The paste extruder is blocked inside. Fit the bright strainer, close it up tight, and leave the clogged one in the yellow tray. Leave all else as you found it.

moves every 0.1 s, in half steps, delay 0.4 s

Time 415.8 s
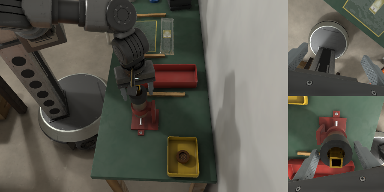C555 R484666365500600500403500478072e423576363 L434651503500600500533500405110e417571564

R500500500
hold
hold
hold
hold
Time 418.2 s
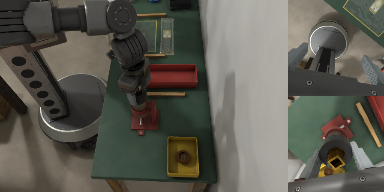C555 R484667365501600500551500586057e423582357 L434651503500600500533500405110e417570564

R500504500501616502500
R500504500500618503500e503502500
R500504500501618502500e502498503
R500504500501618502500
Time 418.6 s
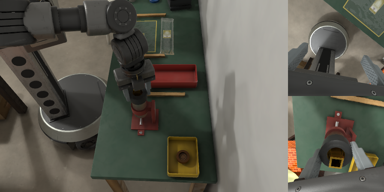C555 R484667365501600500599499514057e423582357 L434651503500600500533500405110e417570564

R500504500501618502500e504502499
R500504500501618502500e504498502
R500504500501616502500
R500504500501616502500e502504499
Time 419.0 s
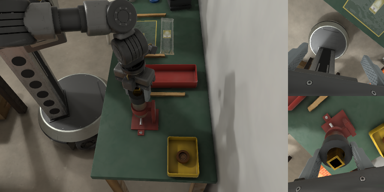C555 R484667365501600500580499440057e423582357 L434651503500600500533500405110e417571564

R500504500501616502500e501500502
R500504500501618502500
R500504500501594502500
R500504500501552502500
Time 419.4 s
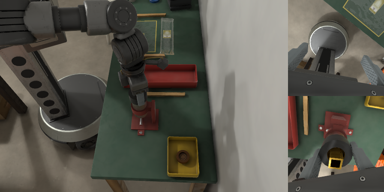C555 R484667365500600499513499401057e423583357 L434651503500600500533500405110e417571564

hold
hold
hold
R500504500502498499510
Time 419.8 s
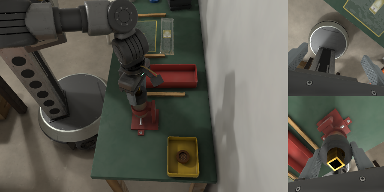C555 R484667365500600499450499413057e423583357 L434651503500600500533500405110e417571564

R500504500502490499500
R500504500500452500500
R500504500501408502500e498482514
R500500500500382500500
R498498501502376499500
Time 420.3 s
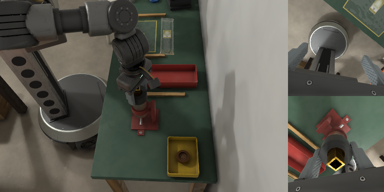C555 R484667365500600500444500417057e423584356 L434651503500600500533500405110e417571564

R500496503502376499500
R500498500500376500500
R500500500500378500500e502476522
R500500500500378500500
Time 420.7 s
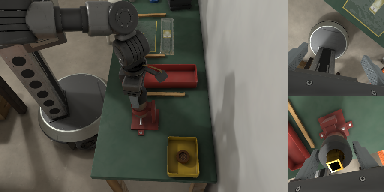C555 R484668365500600500491500400067e423581359 L434651502500600500533500405110e417571564

R500498500500376500500
R498500501500376500500e500490510
R500500500500378500500e500496503
R500500500502378499500
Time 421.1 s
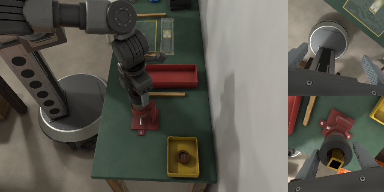C555 R484667365500600500575500434067e423576363 L434651503500600500533500405110e417571564

R500500500500376500500e499500498
R498500501500376500500
R500500500500378500500e499504496
R500498500500378500500e499502498
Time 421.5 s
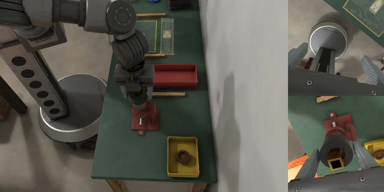C555 R484667365500600500600500500067e423575364 L434651503500600500533500405110e417571564

R500500500502376499500
R500500500502376499500e498500501
R500500500500376500500
R501498502500376500500e500502497
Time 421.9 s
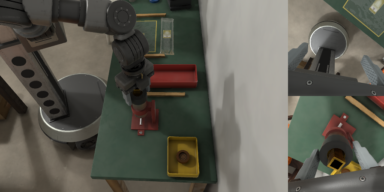C555 R484667365500600500559500581067e423575364 L434651503500600500533500405110e417571564

R500498500500376500500e499502496
R500500500502378499500
R499500498500378500500e499502498
R498500501500376500500
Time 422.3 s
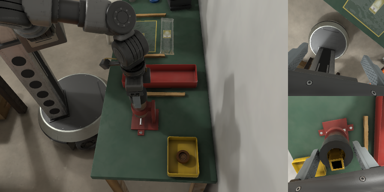C555 R484667365500600500479500598067e423574365 L434651503500600500533500405110e417571564

R500500503500376500500
R500500500500384500478
R500498500500422500500
R498498501500472500500
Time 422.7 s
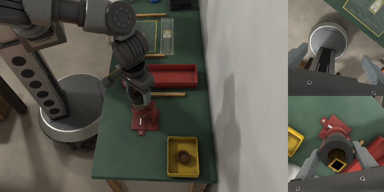C555 R484667365500600500419500559067e423574365 L434651503500600500533500405110e417571564

R500498500500538500500
R500500500500590500500
R500500500500618500500
R500500500500626500500
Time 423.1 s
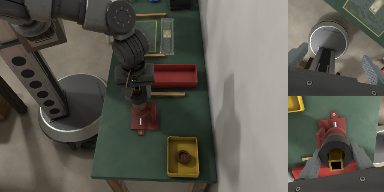C555 R484667365500600500401500488057e424572368 L434651503500600500533500405110e417571564

R500500500500624500500
R500500500500622500500
R500500500500624500500
R500500500500624500500
